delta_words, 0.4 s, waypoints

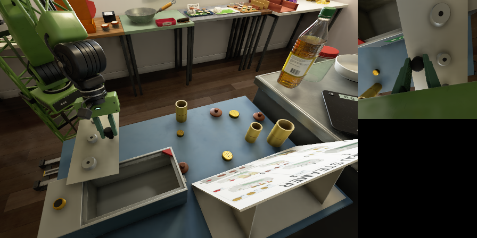R -230 427 332, 8 96 -27, -95 -1 -31, 26. Base. Camera 1508, -1 72 69, 100 1 0

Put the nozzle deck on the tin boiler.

R right 23 near 50 tipnear 1 cw 27 tipleft 1 close 25
